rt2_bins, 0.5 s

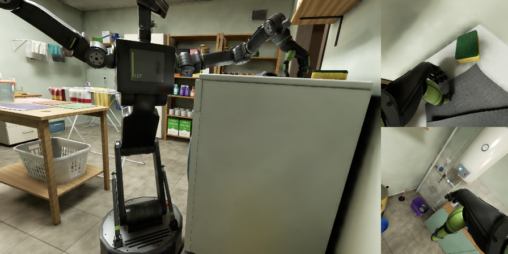R 335 -329 1435, 23 -7 -97, 91 -33 25, 96, tips 15 -12 123, 21 106 124, 4 106 125, -13 107 122, -28 104 102. L 499 514 1188, 0 0 -100, -58 -81 0, 37, tips 15 -21 124, 21 -73 125, 4 -73 125, -13 -74 122, -28 -76 110. Camera 1027 -208 1135, -87 43 -24, 43 90 6

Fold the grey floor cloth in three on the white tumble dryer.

0 128 128 128 128 128 128 0 128 128 128 128 128 128 128 128 128 128 128 128 128 128 128 122 123 138 127 127 139 79 128 135 128 128 120 128 128 120 128 128 121 128 128 120 127
